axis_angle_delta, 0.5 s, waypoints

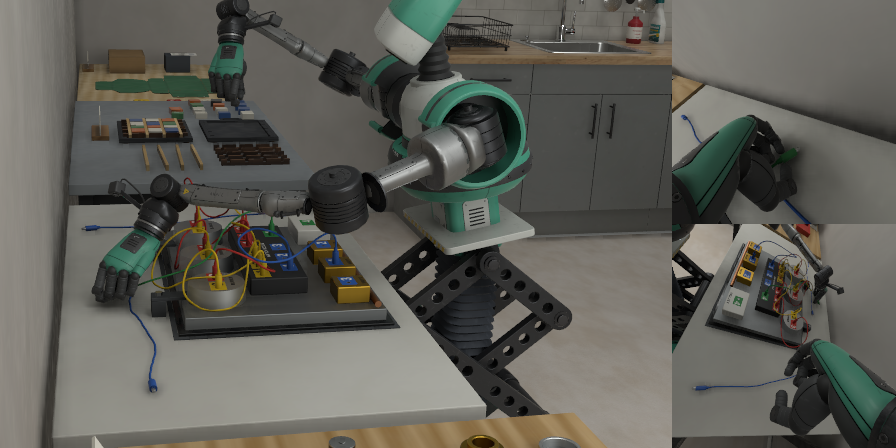R 404 -373 262, -14 -15 -98, 36 92 -19, 11, tips 17 28 106, 17 66 107, 6 44 74, -10 40 66, -21 39 60. L 715 148 1, 20 -14 -97, -60 -80 0, 6, tips 17 -31 107, 18 -63 108, 6 -42 73, -10 -40 64, -22 -39 58. Base. Camera 763 1915 680, -24 -93 -29, -97 24 4

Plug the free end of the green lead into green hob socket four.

right position: 0.0 0.0 0.0; gripper: 1.1; thumb: -0.1 0.0 0.0; index: 0.0 0.0 0.0; middle: 0.0 0.0 0.0; ring: 0.0 0.0 0.0; little: 0.1 0.0 -0.1
left position: 0.0 0.0 0.2; gripper: 0.1; thumb: 0.1 -0.5 -0.2; index: 0.1 0.7 -0.1; middle: 0.0 -0.2 0.0; ring: 0.0 0.0 0.1; little: 0.1 0.0 0.0
base: 0.0 0.0 0.0
